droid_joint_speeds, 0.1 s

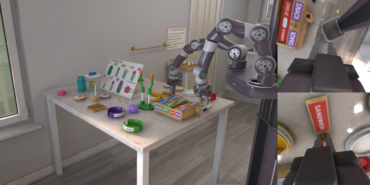R joints 40 66 26 50 0 37 10, 443 -511 909, 0 -1 -100, -77 -64 0, 17. L joints -14 17 48 99 44 33 -152, 309 37 1032, -25 -32 -91, -81 59 1, 31. Torso joints 878. Base. Camera 669 1447 1555, 3 -95 -32, -100 -3 0

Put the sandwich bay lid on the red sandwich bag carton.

[0.00, -0.30, 0.05, 0.20, 0.00, 0.05, 0.00, 0.88, 0.00, -0.01, 0.01, 0.01, 0.01, 0.00, -0.01, 0.67, 0.000, 0.000, 0.000, 0.00]
